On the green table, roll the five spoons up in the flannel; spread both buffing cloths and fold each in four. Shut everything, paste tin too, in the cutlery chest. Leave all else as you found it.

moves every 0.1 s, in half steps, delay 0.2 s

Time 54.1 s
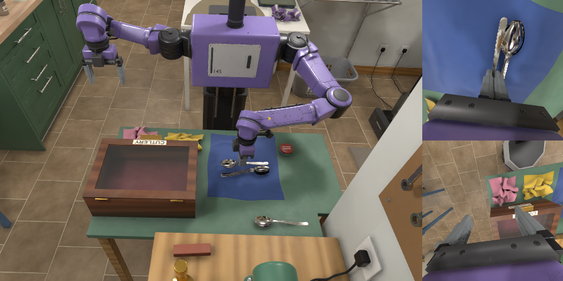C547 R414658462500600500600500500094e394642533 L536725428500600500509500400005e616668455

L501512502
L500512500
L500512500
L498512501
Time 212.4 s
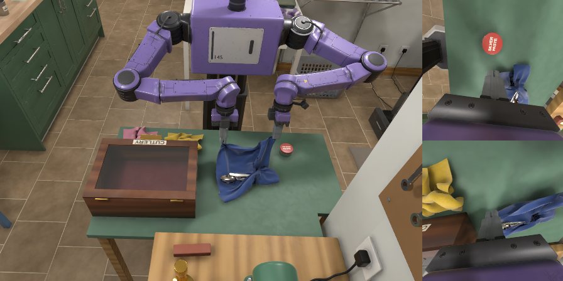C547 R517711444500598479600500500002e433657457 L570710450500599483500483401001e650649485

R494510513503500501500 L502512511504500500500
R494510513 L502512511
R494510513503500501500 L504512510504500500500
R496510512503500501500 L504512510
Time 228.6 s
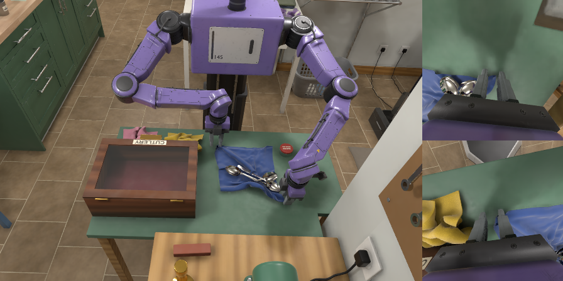C547 R511729457500600491600500500031e428665464 L575730390500600508500508400027e617658457

R498466501500500500500 L501472476488500500500
R504450495 L502458485488500500503
R509444487500498500500e506474484 L502452492491500501500
R509446485503494501500 L501454497
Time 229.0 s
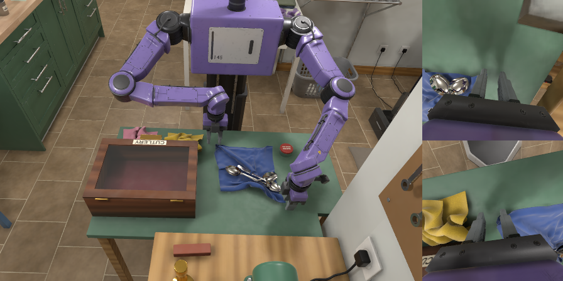C547 R510725457500600491600500500034e426663464 L576727386500600503499503400030e616657456

R510452482503490501500 L498460504497500499500
R509456477506486501500 L498464508
R511460472504482502500 L500468514e520492509
R513462468506480501500 L501468521
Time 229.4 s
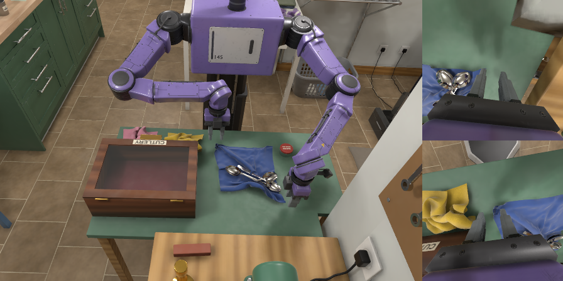C547 R511717455501600493600500504034e427659462 L575720386500600500500500400030e619653457

R512464464504480500500 L501470528
R514466458504482500500e517488486 L501472535
R513468454504482500500e517490486 L500474540
R513472449506482501500e524492485 L500476545
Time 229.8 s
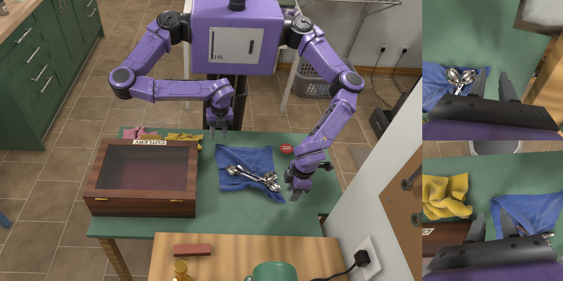C547 R513711449501600495599500515034e429656459 L576715389500600500500500400030e623652458

R515474445506480501500e525492484 L502478551
R515476441504480502500 L500482557
R515482441503482501500 L500486557
R514486444503484501500 L499488555
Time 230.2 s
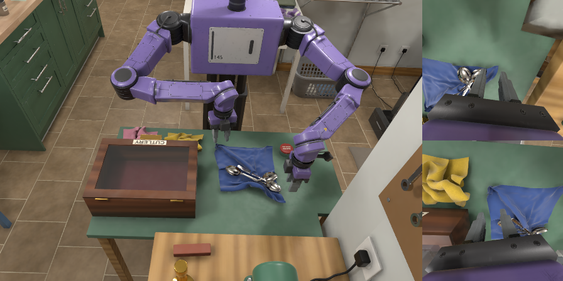C547 R516707441500600498597500525034e433655457 L576711397500600499500499400030e629650462

R512490452502488499500 L501492547
R510492463502490499500 L500494538
R507496477 L501498523e512504511
L499498513
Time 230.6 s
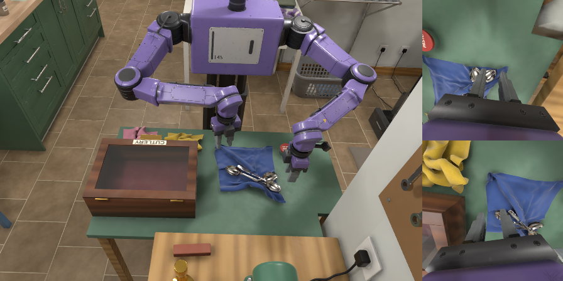C547 R518705433500600500595500532034e436653455 L576710405500600499500499400030e634649465

hold
hold
hold
R508502502500496500497e509510499 L494500499500506500503
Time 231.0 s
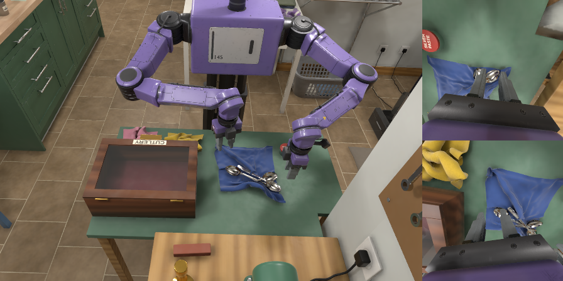C547 R518705431501600500594499534034e437653454 L576710406500600500500500400030e634649466

R517506504500490500500 L489500498500510500506
R530512507500482500494 L483502496500520500500
R540516508498476501487 L478502495500526500505
R549522509498472501500 L475504494500532500500
R551524510498470501493e550524492 L473504496500534500504
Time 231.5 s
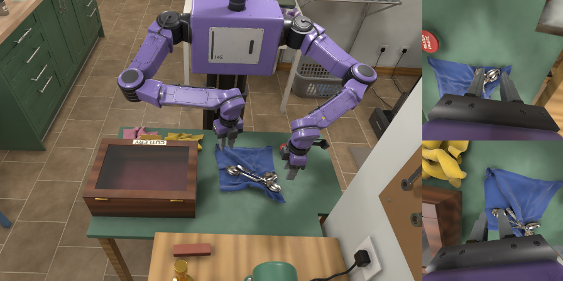C547 R521706432501600500592499539018e441655454 L574710406500600500493500400041e633650465

R552528507500468500500e552530496 L475504497500534500500
R552530507500468500500 L476506499501534502500
R551532506500468500500 L478508500499534503500
R548534505500468500496 L481510500498534501500
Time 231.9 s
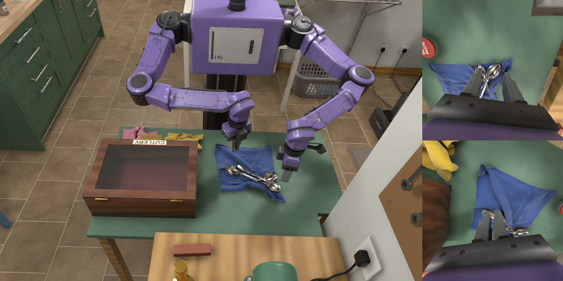C547 R529710433500600500584500554011e449659452 L570710405500600500475500403045e630651463

R547536503500470500500 L483514499498534501500e489518498
R545538504500470500495 L486516500500532500503
R542538502499472498500e540530508 L488518500500530500500
R536536501499476498500e535532511 L489520502500526500500
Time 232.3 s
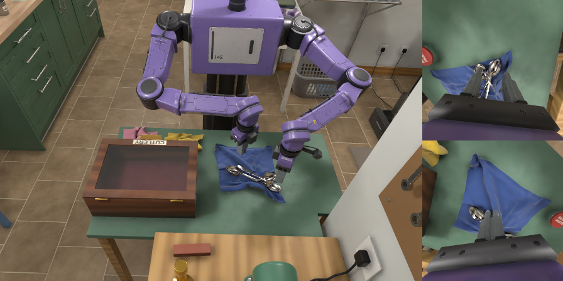C547 R537715434499600500574500568000e456662452 L567712405500600500457500410045e628653462

R529532501499480498500 L494516502500520500500
R522524500497486499500 L494514502500516500500
R513514501498490501500
hold
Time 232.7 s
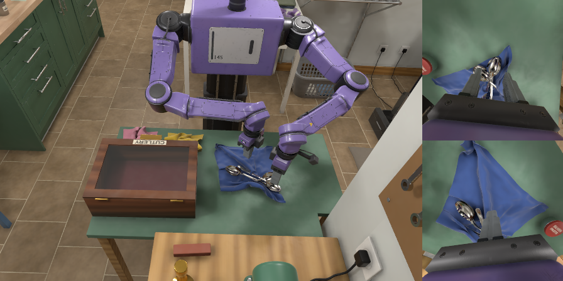C547 R542721434500600500564500577000e461667454 L565715405500600500445500416048e627655462

R501502502500498500500
L500500500
R500500500
hold
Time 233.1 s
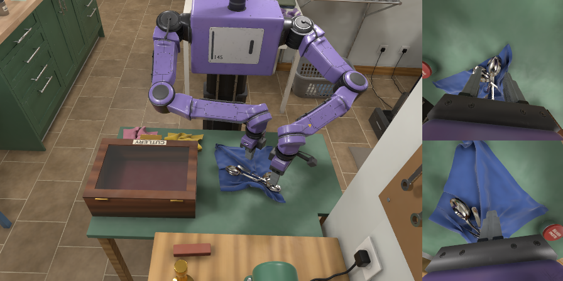C547 R544722434499600500562501579000e462667454 L565716405500600500443500418048e627655462

R500502500 L502502499
R502504499 L503504498
R502508499 L505508497
R501510497 L507512496
R501510497 L506514494499502498500
R502510496 L506514494499502498497
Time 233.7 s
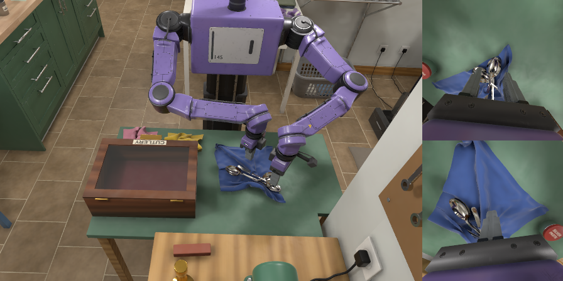C547 R544723434499600500562501579000e463667454 L566717405499600500443500418048e627655462

R503510498 L504512495
R502510499 L505514497
R502510499 L505514497
R502510499 L503514498
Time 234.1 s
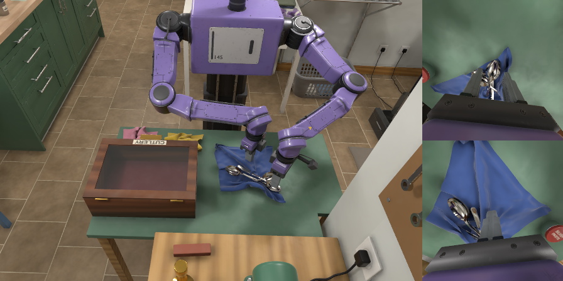C547 R544725433499600500562500579000e463668454 L567719404500600500442500419045e627656462

R502512499501500497500 L503514498
R500512500 L502516499
R499512498 L502516499
R500510500500500500500 L500516500
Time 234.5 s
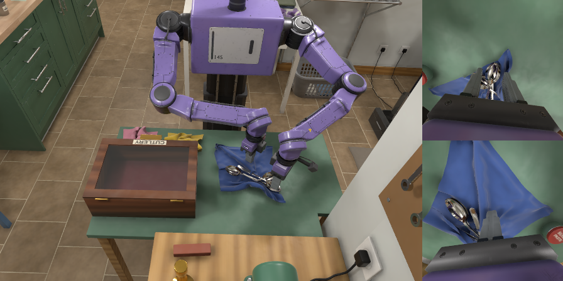C547 R544726433500600500562500579000e463669455 L567721403500600500442500419045e626657462

R500510500e503510505 L500514500e497514502
R500510500 L500514500
R500510500 L500514500
R500510500 L500516500
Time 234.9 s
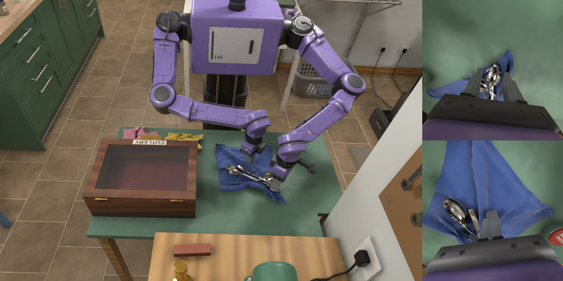C547 R544728433500600500562500579000e463670455 L567724403500600500442500419045e626658462

R500510500 L500516500
R500508500 L500514500
R500508500 L500512500
L500508500
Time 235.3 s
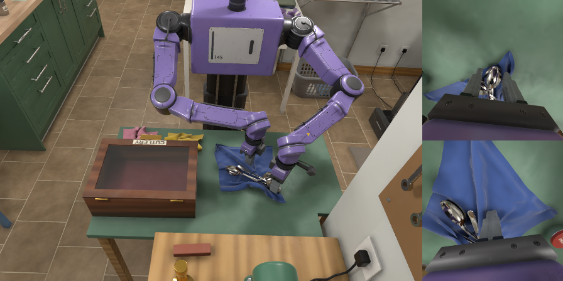C547 R544730433500600500562500579000e463671456 L567726403500600500442500419045e625660463

L500506500
hold
hold
hold
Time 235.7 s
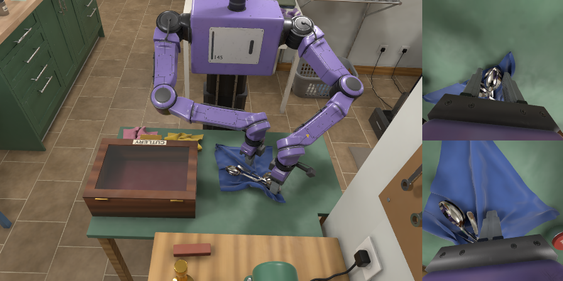C547 R544731433500600500562500579000e464671456 L567728403500600500442500419045e625660463

L500500500500500500495
hold
L500500500500500500494
hold
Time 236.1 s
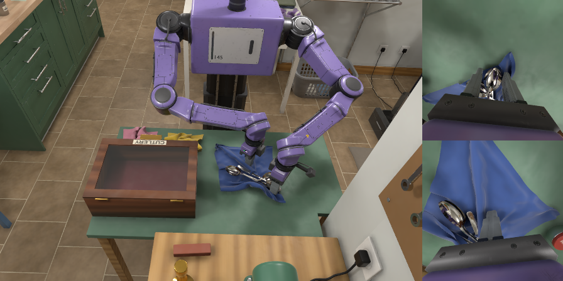C547 R544731433500600500562500579000e464671456 L567728403500600500442500419040e625660463

L500500500500500500494
hold
hold
hold
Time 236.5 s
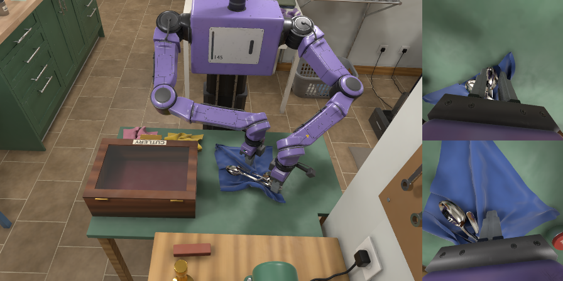C547 R544731433500600500562500579000e464671456 L567728403500600500442500419027e625660463

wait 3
R500502500
R500506500
R498508501
R498508501
hold
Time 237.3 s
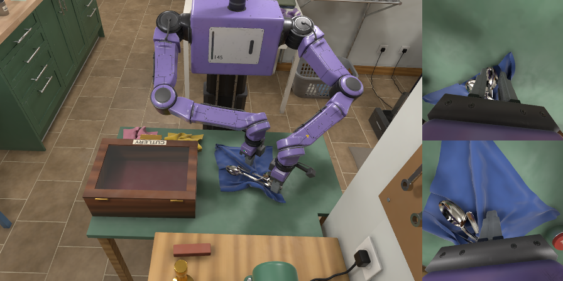C547 R544731433500600500562500579000e464671456 L567728403500600500442500419027e625660463

R500504500
hold
hold
hold
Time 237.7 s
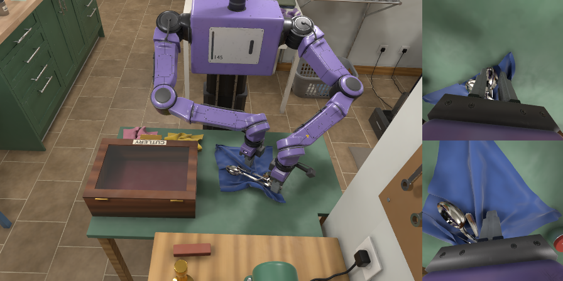C547 R544732433500600500562500579000e464671456 L567728403500600500442500419027e625660463

hold
R500504500
R500506500
hold
